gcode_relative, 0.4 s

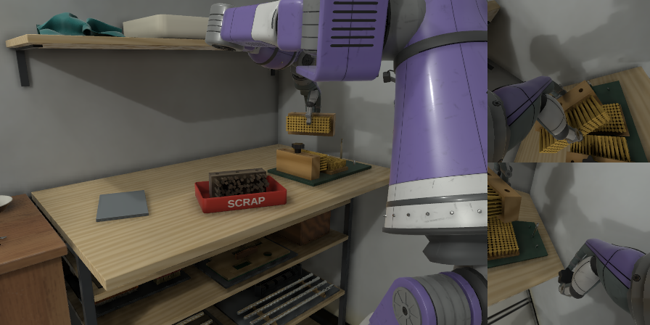R 451 -170 958, 0 0 -100, 95 -31 0, 19, tips 16 23 124, 15 68 125, 7 45 63, -10 43 56. L 589 58 978, -1 0 -100, -86 52 1, 72, tips 16 -5 125, 21 -92 126, 4 -92 125, -13 -92 121. Base. Camera -598 416 1158, 96 -11 -26, -12 -99 -1

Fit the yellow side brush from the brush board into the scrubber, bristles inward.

T1 G91 G1 X0.0 Y0.0 Z0.0 A0.0 B0.0 C0.0 S3.3
T2 G91 G1 X30.2 Y-74.5 Z-10.0 A0.1 B-0.1 C-17.3 S57.3
